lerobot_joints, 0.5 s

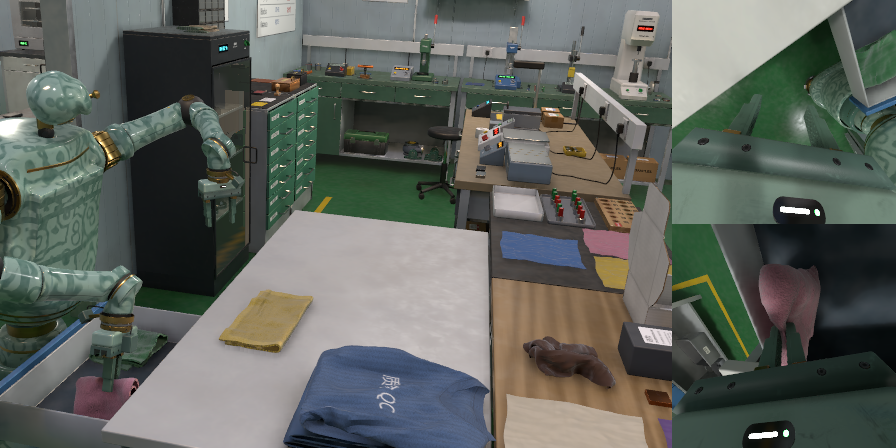R joints 94 57 -109 116 98 -103 96, 432 -329 784, 0 -31 -95, -1 95 -31, 9. L joints 134 54 -121 118 -104 93 -15, 450 257 960, 1 0 -100, -71 -71 -1, 60. Torso joints 249. Base. Camera 1112 -1409 1599, -18 92 -34, 98 21 5
{"right_j1.pos": 94.3, "right_j2.pos": 56.7, "right_j3.pos": -109.4, "right_j4.pos": 115.7, "right_j5.pos": 98.3, "right_j6.pos": -103.1, "right_j7.pos": 96.1, "right_grip.pos": 8, "left_j1.pos": 133.9, "left_j2.pos": 54.3, "left_j3.pos": -121.4, "left_j4.pos": 118.4, "left_j5.pos": -104.1, "left_j6.pos": 92.8, "left_j7.pos": -15.2, "left_grip.pos": 55, "t1.pos": 249.1, "forward.pos": 0.0, "left.pos": 0.0, "turn_left.pos": 0.0}

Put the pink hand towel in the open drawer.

{"right_j1.pos": 93.1, "right_j2.pos": 42.3, "right_j3.pos": -114.1, "right_j4.pos": 111.8, "right_j5.pos": 100.6, "right_j6.pos": -110.3, "right_j7.pos": 111.4, "right_grip.pos": 4, "left_j1.pos": 133.9, "left_j2.pos": 54.4, "left_j3.pos": -121.4, "left_j4.pos": 118.4, "left_j5.pos": -104.1, "left_j6.pos": 92.8, "left_j7.pos": -15.2, "left_grip.pos": 55, "t1.pos": 249.1, "forward.pos": 0.0, "left.pos": -0.1, "turn_left.pos": 0.0}
